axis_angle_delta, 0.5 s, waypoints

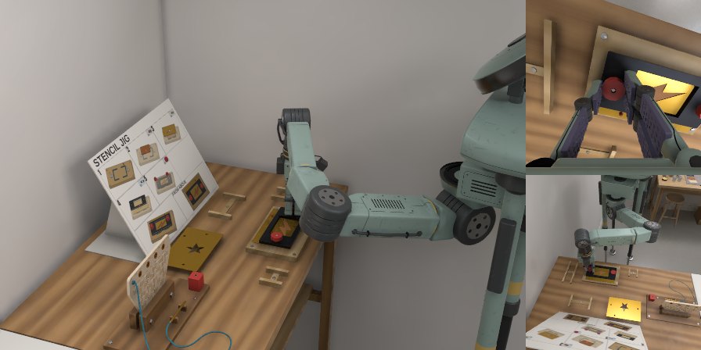R 676 -9 53, 0 0 -100, -45 90 0, 28. Base. Camera -104 1495 1048, 44 -76 -47, -86 -51 1

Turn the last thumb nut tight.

position: 0.1 0.1 -0.1; rotation: 0.00 0.00 -1.00 60.0; gripper: 2.2
base: 0.0 0.0 0.0
